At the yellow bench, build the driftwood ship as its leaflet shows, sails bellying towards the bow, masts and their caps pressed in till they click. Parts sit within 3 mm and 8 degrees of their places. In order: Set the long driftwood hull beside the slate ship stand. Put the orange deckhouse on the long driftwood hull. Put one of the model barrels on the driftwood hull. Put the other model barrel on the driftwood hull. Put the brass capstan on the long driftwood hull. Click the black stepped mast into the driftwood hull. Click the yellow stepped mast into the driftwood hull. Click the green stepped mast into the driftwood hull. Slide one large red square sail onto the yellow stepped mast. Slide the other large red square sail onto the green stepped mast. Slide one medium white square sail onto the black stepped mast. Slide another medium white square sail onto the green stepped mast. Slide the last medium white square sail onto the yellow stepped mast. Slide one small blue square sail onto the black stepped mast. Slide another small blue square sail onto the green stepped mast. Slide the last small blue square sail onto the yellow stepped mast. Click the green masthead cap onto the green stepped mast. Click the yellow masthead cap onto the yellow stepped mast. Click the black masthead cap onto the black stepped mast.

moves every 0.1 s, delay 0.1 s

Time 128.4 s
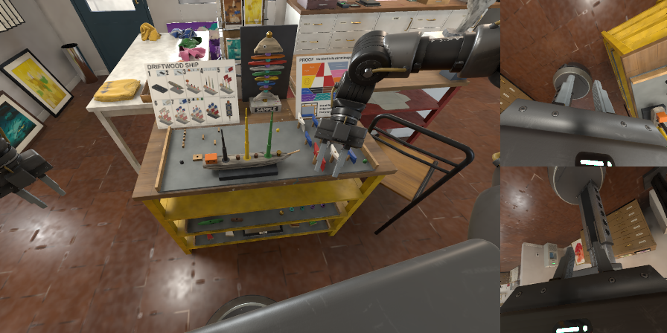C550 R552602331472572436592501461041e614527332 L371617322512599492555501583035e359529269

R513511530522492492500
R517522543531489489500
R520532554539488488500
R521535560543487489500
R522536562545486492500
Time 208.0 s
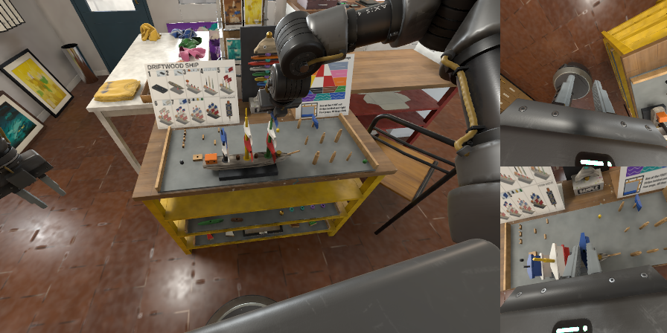C550 R521594390495576565599496513012e579516341 L371617322512599492555500583035e359529269

R500506500
R500506500
R500506500
R501506500
R501506500
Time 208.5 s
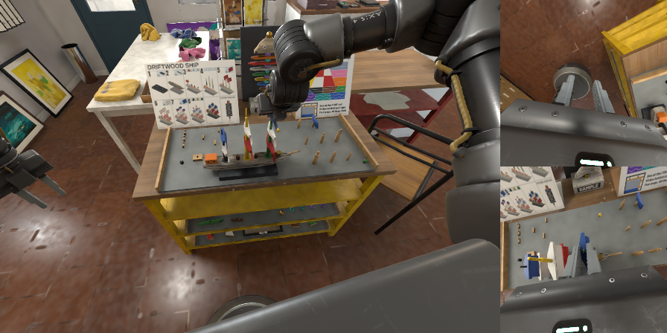C550 R521597390495576565599496513012e579518342 L371617322512599492555500583035e359529269

R500507500
R500507500
R500505500
hold
R500500500
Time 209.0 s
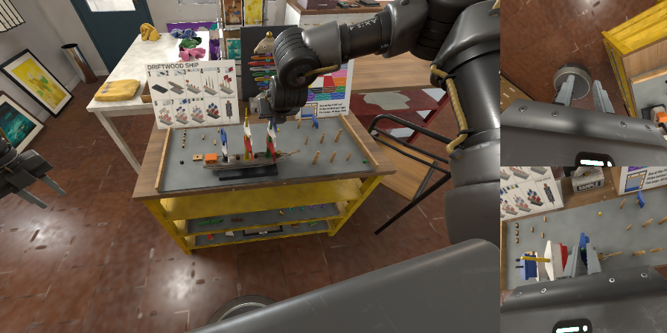C549 R521600391495576565599496513012e579519343 L371617322512599492555500583035e359529269

hold
hold
hold
hold
hold
R500500500500500500523
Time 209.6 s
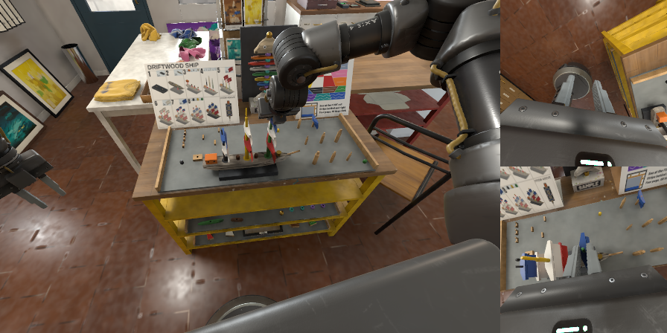C550 R521600390495576565599496513012e579519343 L371617322512599492555500583035e359529269

hold
hold
hold
hold
hold
R501493494
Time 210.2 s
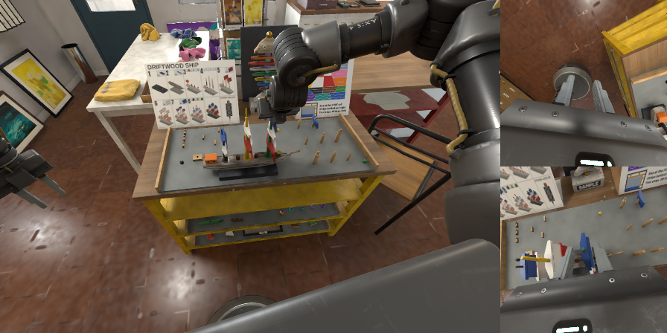C550 R521600390495576565599496513035e579519343 L371617322512599492555500583035e359529269

R501485488
R502474483e500475489
R501466481e498464483
R501459486e500463481
R500459494e503470483
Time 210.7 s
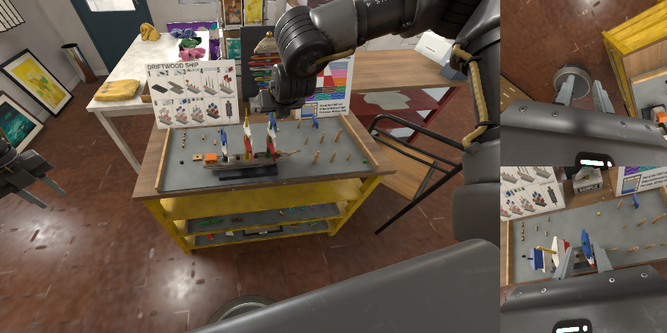C550 R521588384495576565599496513035e579510338 L371617322512599492555501583035e359529269

R500472500
R501487501
R501496501
hold
hold
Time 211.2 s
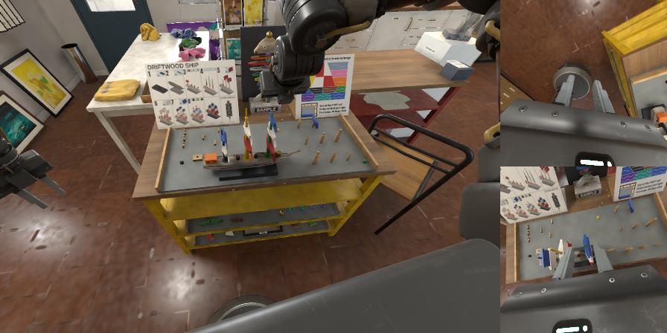C550 R522579383495576565599496513035e580502333 L371617322511599492555501583035e359529269

hold
B504500500
B517500500
B532500500
B543500500
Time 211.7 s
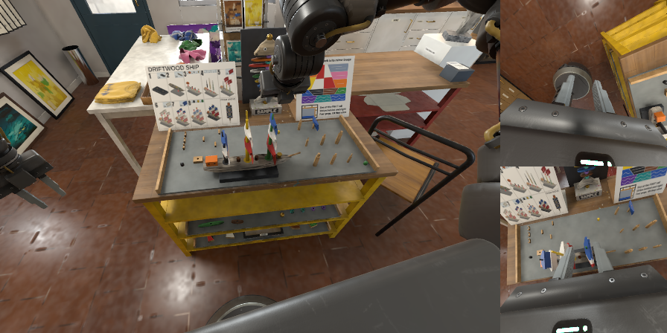C549 R521578384495576565599496513035e580502334 L371616323511599493555500583035e359529270

B544500500
B537500500
B522500500
hold
R503495489501500500500
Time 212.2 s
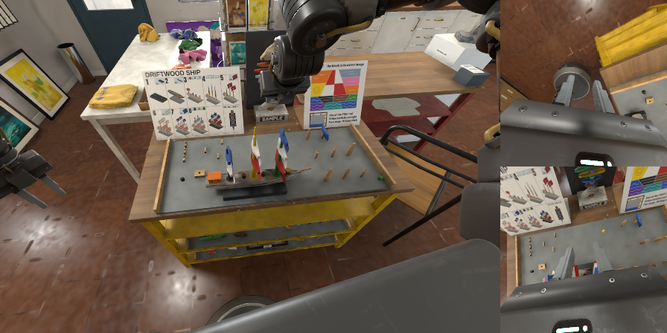C550 R522580381495577564599495513035e581501329 L371618320512599491555501583035e360529264

hold
hold
hold
hold
hold
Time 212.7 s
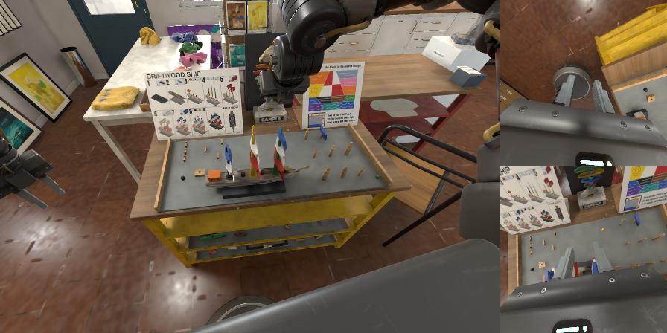C550 R522579383495576564599495513035e580502334 L371617322512599492555500583035e359529269

hold
hold
hold
hold
R506502508
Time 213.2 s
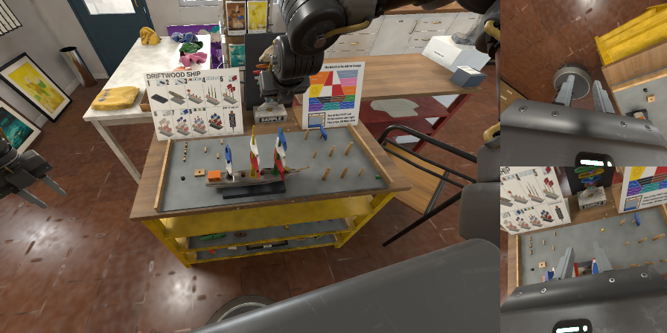C549 R521579383495576564599495513035e580502334 L371617322511599492555500583035e359529269

R514504512
R525512517
R533522523500500501500
R538532529
R540538533500500501500e537533504
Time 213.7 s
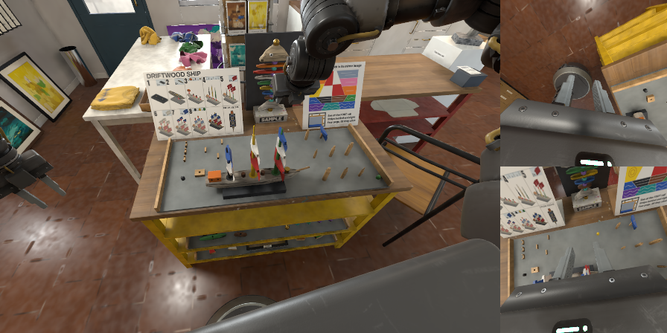C549 R534586393495576564599496513035e592511336 L371617322512599492555500583035e359529269

R541540533500500501500
R541538532
R541538531500500501500
R541538531500500501500
R541539532e525539497
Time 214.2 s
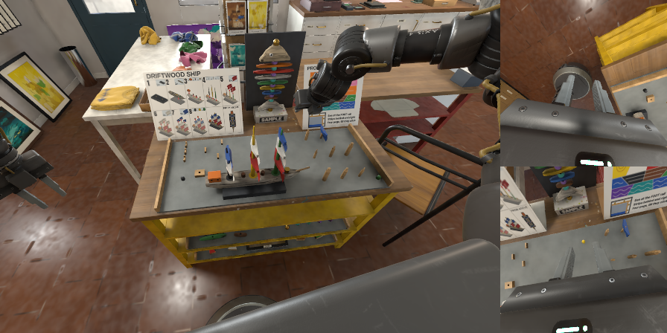C549 R552605407494577564599497513035e605525336 L371617322512599492555500583035e359529269

R541538532501500501500
R542539532501500502500
R541538532
R540538531
R538537531500500501500
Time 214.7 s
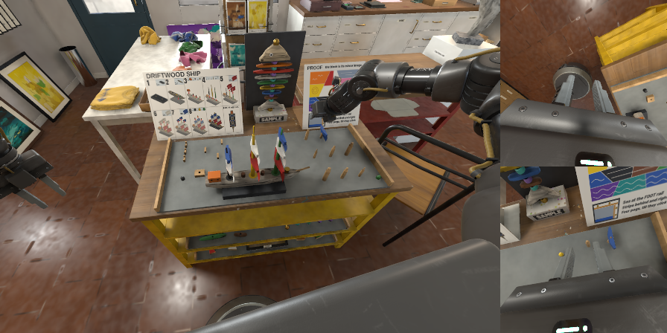C550 R573624423493577564599499512035e614542335 L371617322511599492555500583035e359529269

R532534527e495530505
R527530523
R519524516
R512517511
R506511506
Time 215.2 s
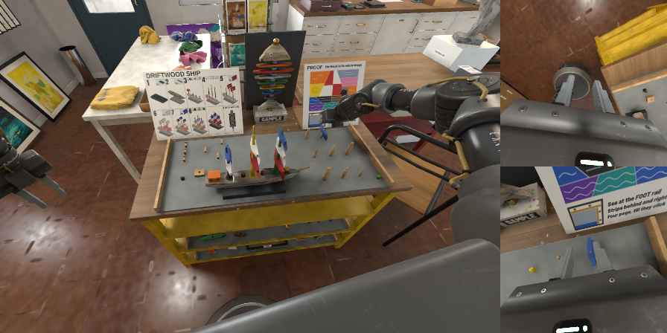C550 R588639434493577563599499512035e611556337 L371617322511599492555501583035e359529269

R503508503
R501505502
R500504501
hold
R500501500
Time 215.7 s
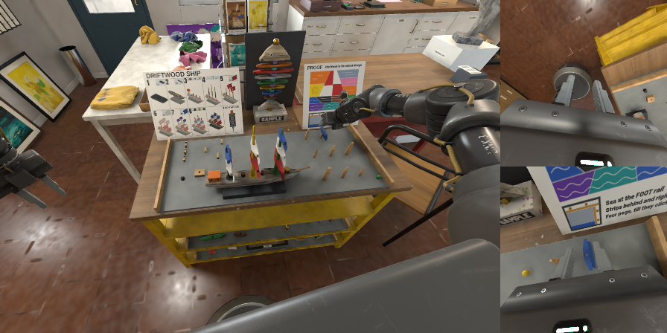C550 R589643436492577564599500512035e609559338 L371617322511599492555500583035e359529269

hold
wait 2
R501508498500500501500
R501516497
R502519497
R500516500
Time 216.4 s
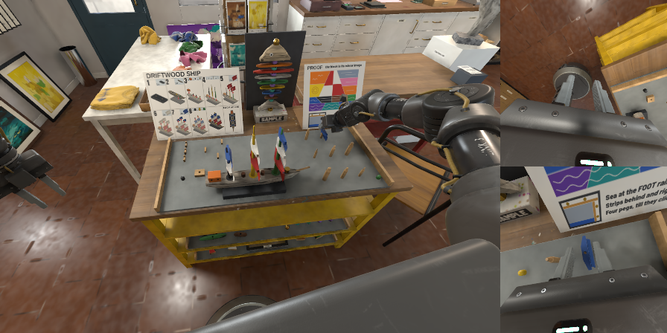C550 R590647435492577564599500512035e609561338 L371617322512599492555500583035e359529269

R500510500
hold
hold
hold
hold
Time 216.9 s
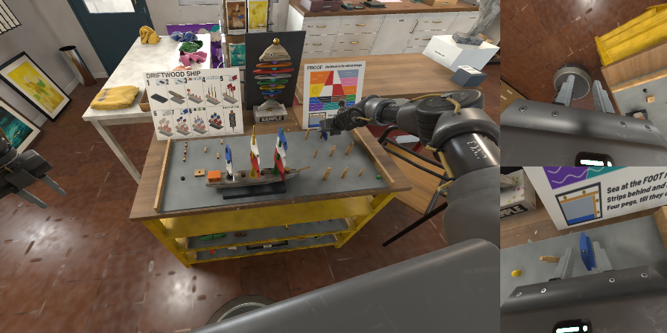C550 R589650435492577564599500512035e608565338 L371617322512599492555500583035e359529269

R500500500500500500465
hold
hold
hold
hold
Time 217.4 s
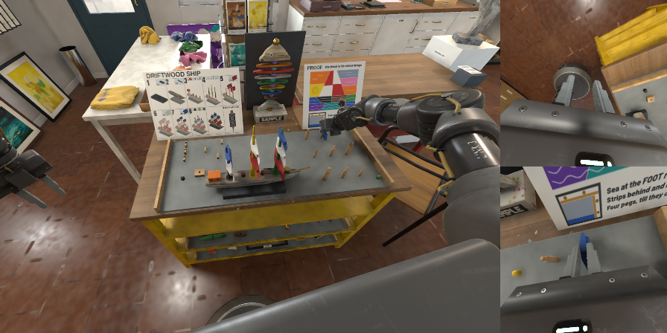C550 R589650435492577564599500512013e608564338 L371617322512599492555500583035e359529269

hold
R500498500
R500494500
R500489500
R500485500
R500479500
R500470500
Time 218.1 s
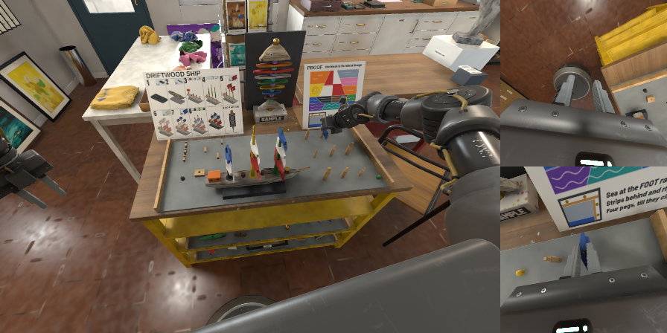C550 R590647435492577564599500512013e609562338 L371617322512599492555501583035e359529269

R495459496
R487452486
R477451476
R469455468e514468490
R463461463500500499500e509469491
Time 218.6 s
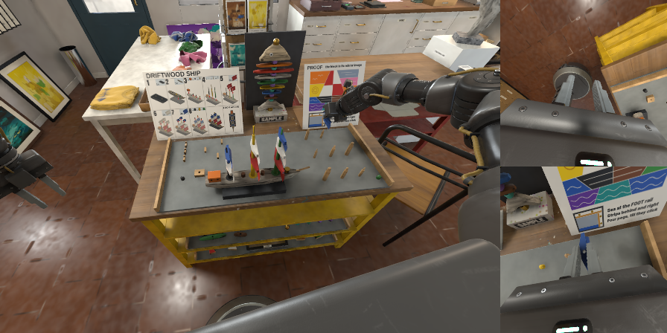C550 R583625429492576564599500512013e618546333 L371617322512599492555501583035e359529269

R460465460e504473494
R459468459499500499500
R458468459
R459468459499500499500
R459468459
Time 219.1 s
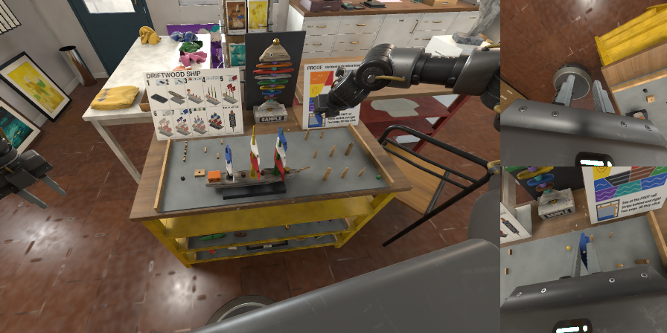C550 R563607409493576564599499512013e617534332 L371617322512599492555501583035e359529269

R459468460
R458468459500500499500e469465507
R458468459
R458467459499500498500e456451502
R458467459e449442495
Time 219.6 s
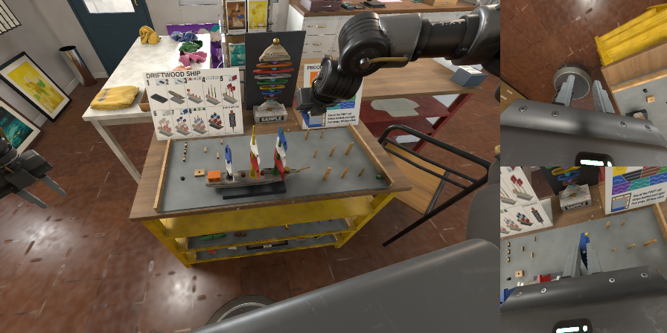C550 R545593391493576565599498513013e606521334 L371617322511599492555501583035e359529269

R459468459e447441489
R459469458e445443482
R459471458499500499500e444448477
R462482460e446462480
R464497464500500499500e446476486
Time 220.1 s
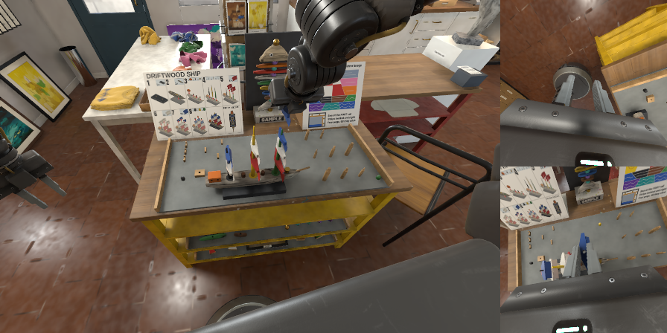C550 R522576369494576564599496513013e576490326 L371617322512599492555501583035e359529269

R473512473e451486490
R483519484e462494495
R493519493e478502501
R499516498
R501511499
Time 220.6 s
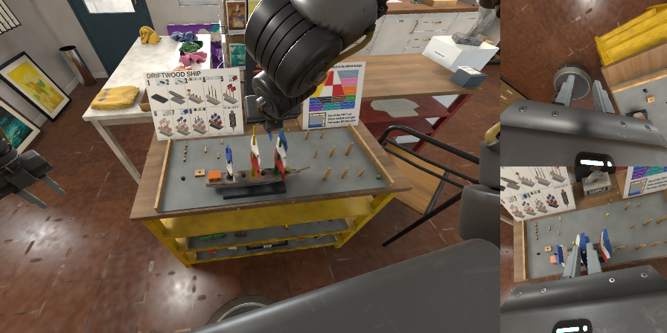C550 R513582359495576564599496513013e560488324 L371617322512599492555500583035e360529269

R500507500
R499504500
R499502500
hold
hold
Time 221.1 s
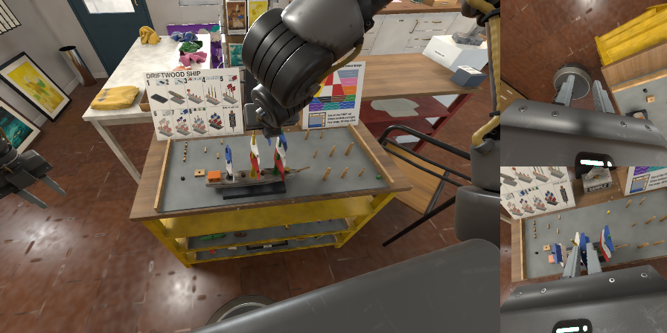C550 R512584359495577564599496513013e558489326 L371617322512599492555500583035e359529269

hold
hold
hold
hold
R499500502
R497500503
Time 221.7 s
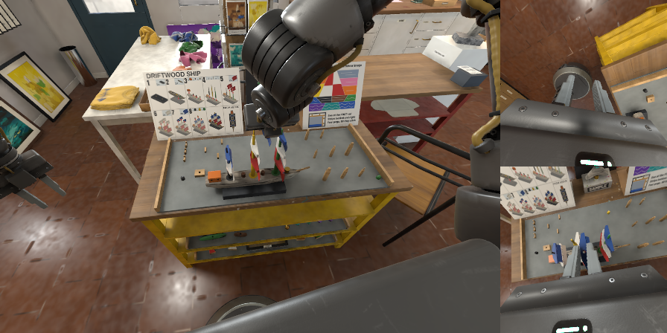C550 R512584359495576564599496513013e558489326 L371617322512599492555500583035e359529269

R496501504
R496501504
R496500505
R496500505
R496501504
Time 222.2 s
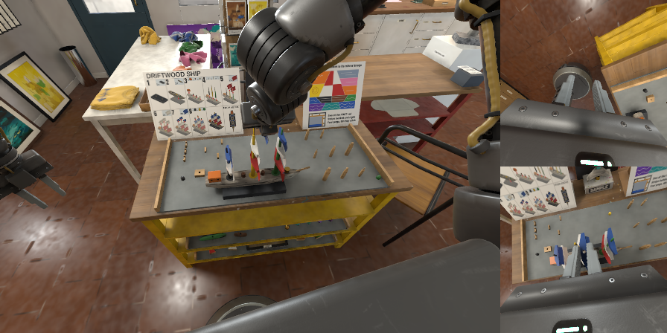C550 R510585361495576564599496513013e558491326 L371617322512599492555500583035e359529269

R496501504
R496500504
R496500504
R496500504
R496500505
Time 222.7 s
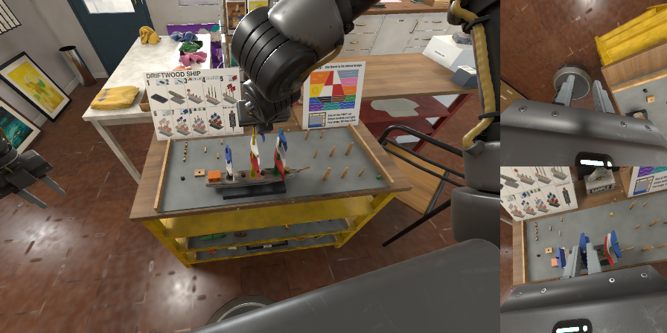C550 R508585363495577564599496513013e557492327 L371617322512599492555500583035e359529269

R496501505
R496501504
R496501504
R496501504
R498503503
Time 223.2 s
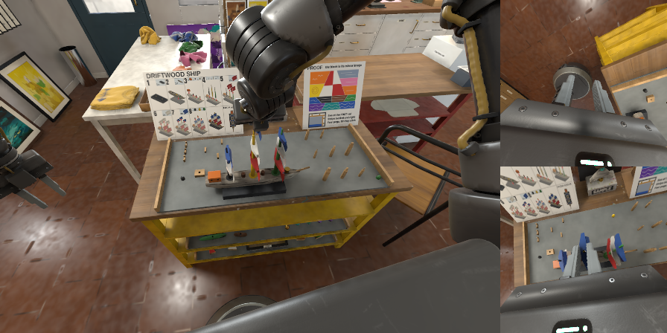C550 R506586366495577564599496513013e555493328 L371617322512599492555500583035e359529269

R499505501
R500506500
R500506500
R501506500
R500506500
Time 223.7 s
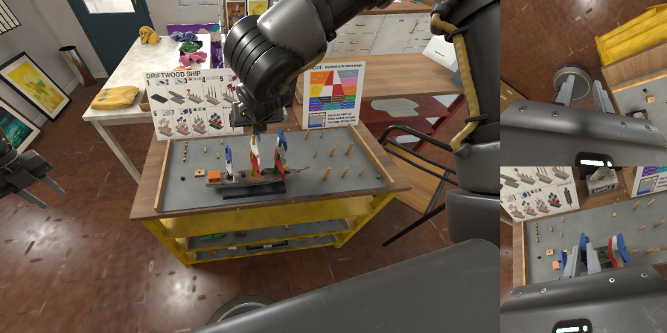C550 R506588366495576564599496513013e554495330 L371617322512599492555500583035e359529269

R500506500
R500506500
R500506500
R500506499
R500506499
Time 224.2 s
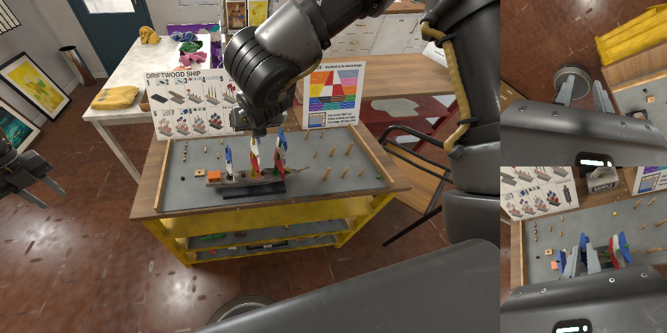C550 R506591366495576564599496513013e553497331 L371617322512599492555500583035e359529269

R500506500
R500507500e495502501
R501506500
R501505500
hold
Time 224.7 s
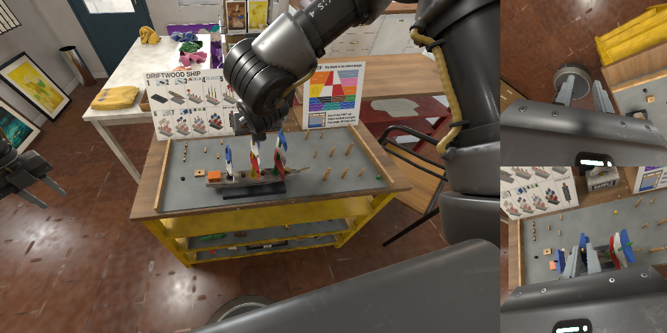C550 R506595366495576564599496513013e551499332 L371617322512599492555500583035e359529269

R500502500
hold
hold
R500500500
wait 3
R500500500500500500523
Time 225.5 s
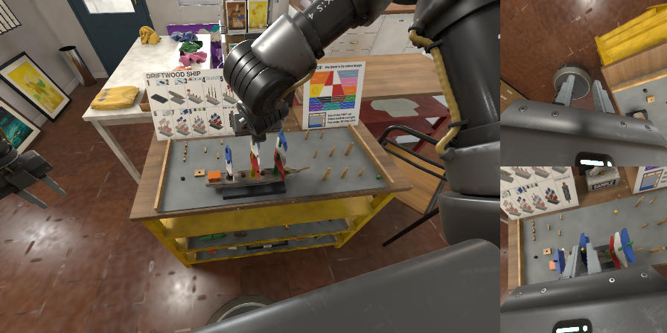C550 R506595366495576564599496513013e551499332 L371617322512599492555500583035e359529269

hold
hold
hold
hold
hold
R501493494
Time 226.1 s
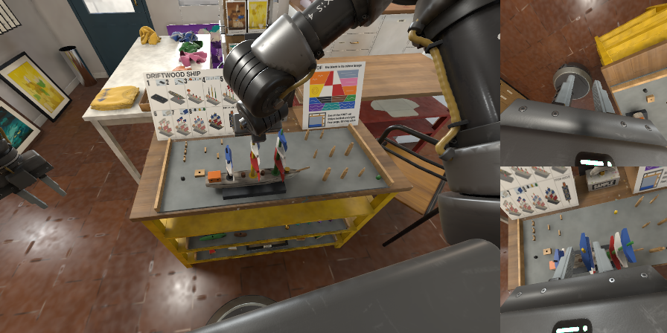C550 R506595366495576564599496513036e551499332 L371617322512599492555500583035e359529269

R502485487
R506476481499499500503
R512474480498497499500
R530490484495492499500
R548511490493487499500
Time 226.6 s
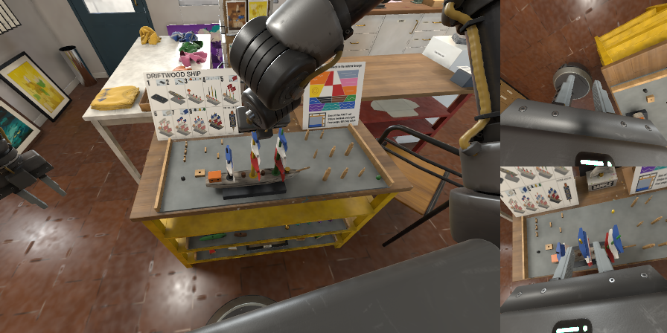C549 R509586359493577563599495516039e555492328 L371617322512599492555500583035e360529269

R559526494491484499500e591526512
R561529494490483498500
R560529492490483497500
R557528491491483497500
R557528493492483496500e590559477
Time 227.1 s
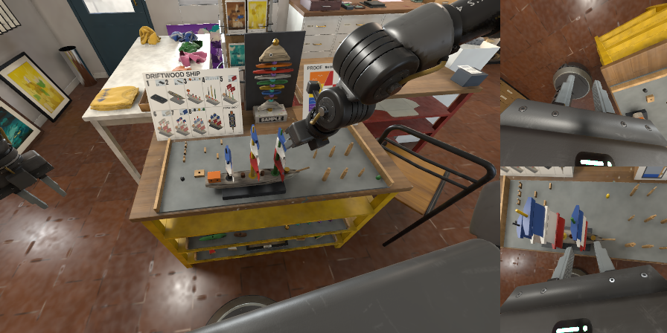C550 R540600355480587545589497546039e607510328 L371618322512599492555501583035e359529269

R559528496492483495500
R560529499492483495500e567556464
R559529501492483495500e553548463
R559529504493483494500
R558528506493482493500
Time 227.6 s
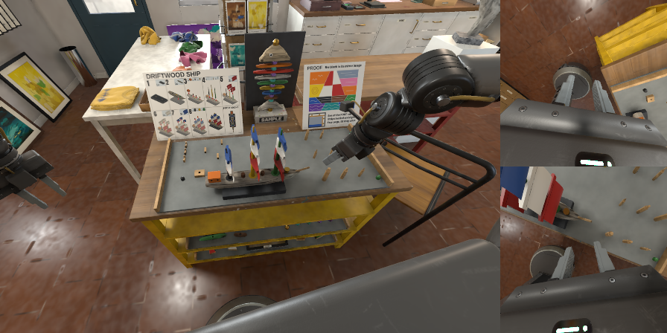C550 R569614354477594526571498570039e639536311 L371617322511599492555501583035e359529269

R558528509494482493500
R559528512494483493500
R559528515495483492500
R559528516495483492500
R557527518496483491500
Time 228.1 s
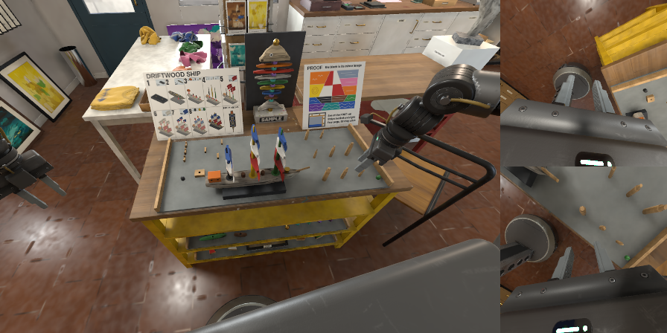C550 R596627359483598511550499587039e644543305 L371617322511599492555500583035e359529269

R556527521497483491500e492508514
R554528521497483491500
R553530520497484491500
R545531518498487492500e485512521
R537531514499489493500e486515518
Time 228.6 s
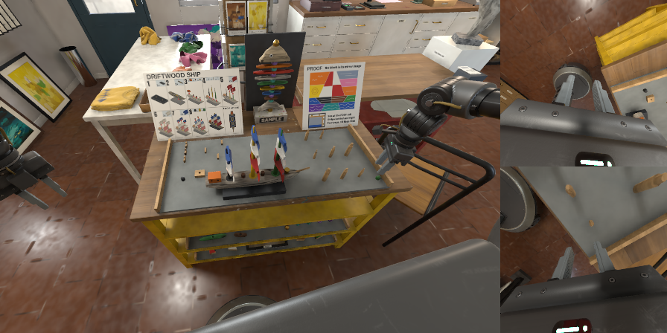C550 R624642369494600501524501597039e640547312 L371618322511599492555501583035e359530269

R523526510500492495500e490513514
R514521507
R506515503501498498500
R502511501
R500507501
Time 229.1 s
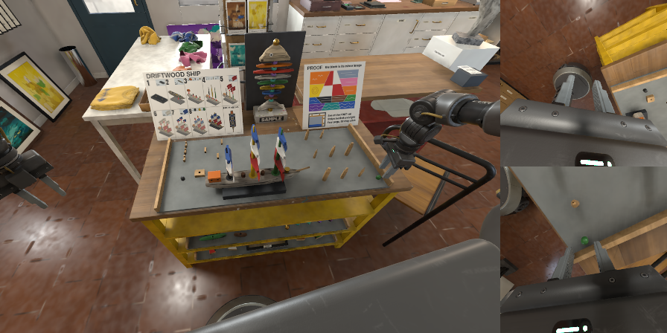C550 R634653372500600500515500599039e635553318 L371617322511599492555500583035e359529269

R500505501
hold
hold
hold
R499508500500499501500
R499516501
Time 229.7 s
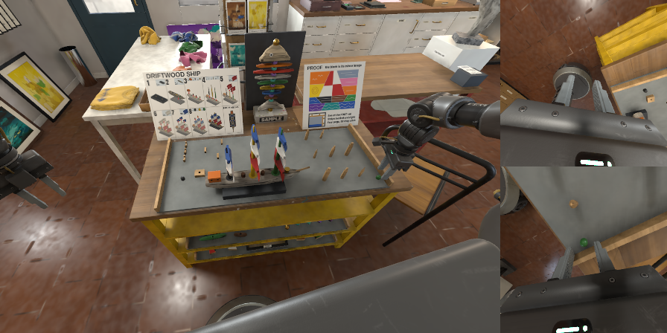C550 R634654372500600500514500599039e634554319 L371617322511599492555500583035e359529269

R499520501
R500516501
R499509500
R500503499
hold
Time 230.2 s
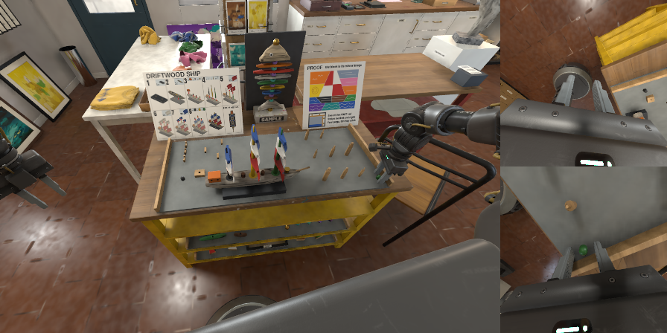C550 R633662372500600500513500599039e632558321 L371617322511599492555501583035e359529269

hold
hold
R500500500500500500461
hold
hold
R500500500
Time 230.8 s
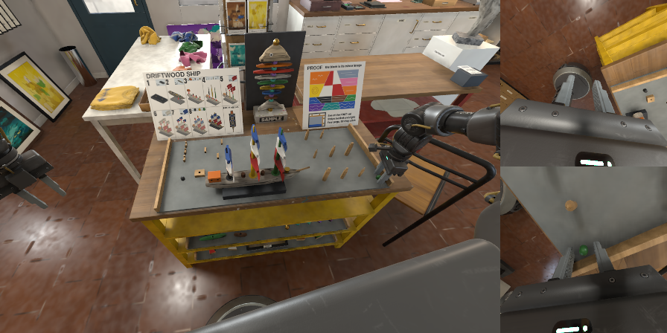C550 R633662373500600500514500599023e632558321 L371617322511599492555501583035e359529269

hold
hold
R500495500
R500486500
R495473500
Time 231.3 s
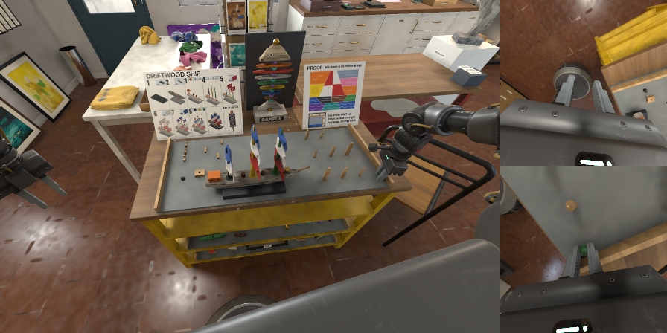C550 R633660373500600500514500599015e633556320 L371617322511599492555501583035e359529269

R485462499
R471457498
R457457497
R446460497
R442463497
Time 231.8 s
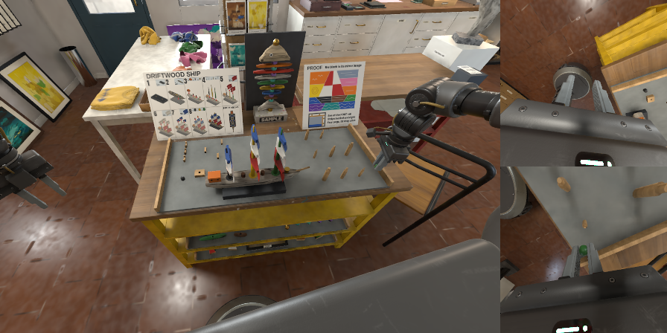C549 R620642372500600501514499599015e635549318 L371617322511599492555501583035e359529269

R441465496
R440465496e481478516
R440465496e475472519
R440464496e470468520
R440464496e467466519
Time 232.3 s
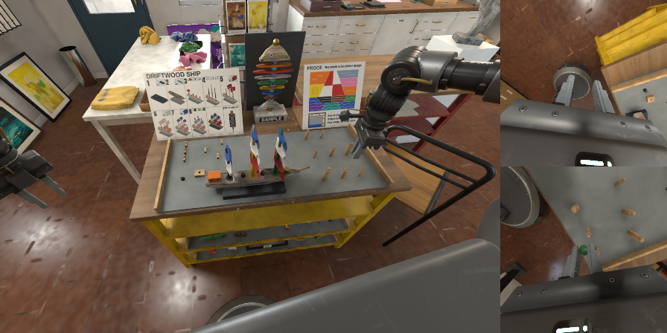C550 R591624370500600501513499599015e628539324 L371617322511599492555501583035e359529269

R441465496e465466517
R441465496e460465516
R441465496e458469515
R441464496e456468512
R441465496e453466509
